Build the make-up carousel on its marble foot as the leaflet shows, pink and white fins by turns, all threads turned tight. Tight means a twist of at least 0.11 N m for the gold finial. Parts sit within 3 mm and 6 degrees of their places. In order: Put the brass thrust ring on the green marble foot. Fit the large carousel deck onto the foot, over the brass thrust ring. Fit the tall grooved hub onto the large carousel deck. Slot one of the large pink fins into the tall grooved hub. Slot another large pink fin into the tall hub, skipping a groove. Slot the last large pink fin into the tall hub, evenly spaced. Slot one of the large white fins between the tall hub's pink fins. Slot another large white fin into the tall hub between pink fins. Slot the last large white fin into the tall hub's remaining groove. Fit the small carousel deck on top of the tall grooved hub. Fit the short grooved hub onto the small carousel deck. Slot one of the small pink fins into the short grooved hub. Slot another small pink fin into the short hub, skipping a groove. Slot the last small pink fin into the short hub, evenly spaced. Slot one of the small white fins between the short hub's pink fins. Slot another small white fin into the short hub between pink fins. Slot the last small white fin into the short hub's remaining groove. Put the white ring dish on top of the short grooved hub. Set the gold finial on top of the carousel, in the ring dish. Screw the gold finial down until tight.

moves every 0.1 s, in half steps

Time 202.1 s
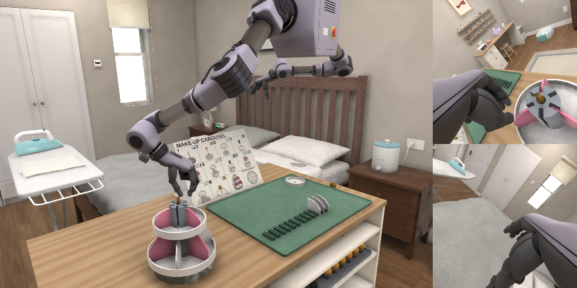C515 R564551704484598510427481565096t515488623i526605624m505606625r484606622l460602603e666511654 L473599467508600500401508486013t515467625i522439626m505440625r489459563l473461557e510511457

L531516558501426502500r500501504l500501503
L531520558501420502500l500501502
L530520557501416502500
L529520553501414502500
L527520549501412502500
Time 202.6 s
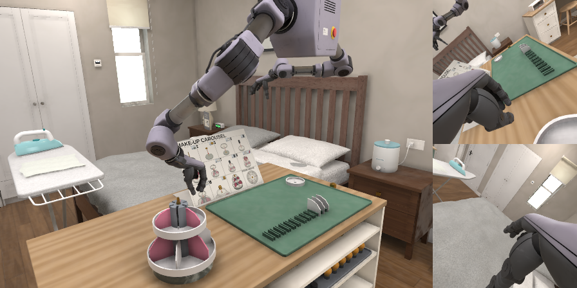C515 R564551704484598510427481565096t515488623i526605624m505606625r484606622l460602603e666511654 L480604481505600503436506424013t515467625i522439626m505440625r489460566l473463559e513501449

L527520549501412502500
L527520549499412503500
L523520546499416503500
L524520542499422503500
L520518535499432503500
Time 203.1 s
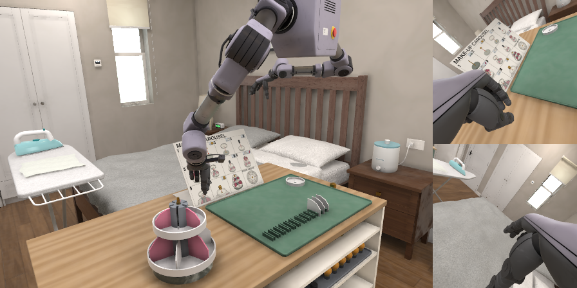C515 R564551704484598510427481565096t515488623i526605624m505606625r484606622l460602603e666511654 L487609493501600504503504400013t515467625i522439626m505440625r489460566l473463559e520494442

L515514528499442503500
L512512525501452502500
L512510525501458502500
L512510525499458503500
L512510525498458501500
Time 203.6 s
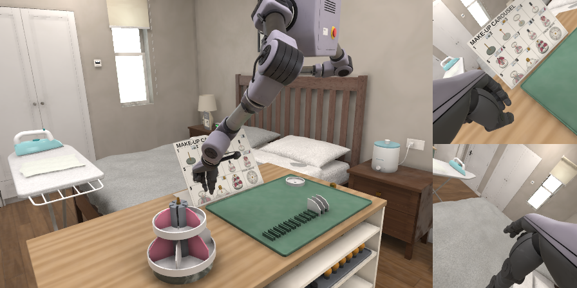C515 R564551704484598510427481565096t515488623i526605624m505606625r484606622l460602603e666511654 L490612500500600503544503410013t515467625i522439626m505440625r489460566l473463559e540503442

L510510526499456503500
L512512527499452503500
L516516530498448501500
L518518534498444501500
L517518538498440501500
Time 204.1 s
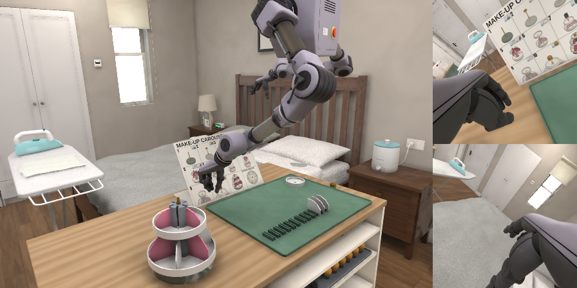C515 R564551704484598510427481565096t515488623i526605624m505606625r484606622l460602603e666511654 L494615507499600502579502439013t515467625i522439626m505440625r489460566l473463559e566518455

L522522543498434501500
L525524550497428499500
L528526556497424499500
L530528561499422498500
L528526557500436500500
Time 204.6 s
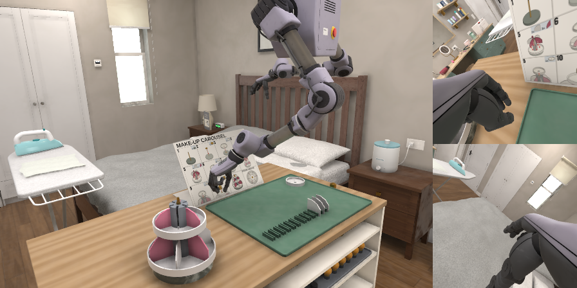C515 R564551705484598510427481565096t515488623i526605624m505606625r484606622l460602603e666511654 L501622521500600500600500500013t515467625i522439626m505440625r489460566l473463559e585531483

L525522550500460500500
L518516536500480500500
L507508516
hold
hold
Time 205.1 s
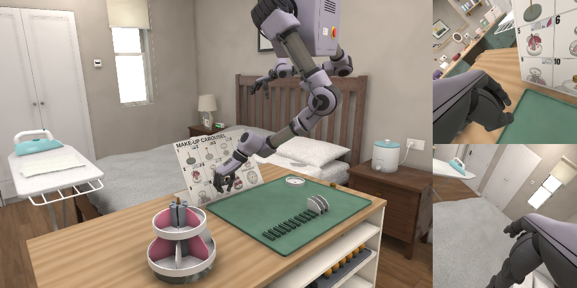C515 R564551704484598510427481565096t515488623i526605624m505606625r484606622l460602603e666511654 L504624527500600500599500513013t515467625i522439626m505440625r489460566l473463559e589534495

hold
B498498503
B493492511
B484483525
B476473539
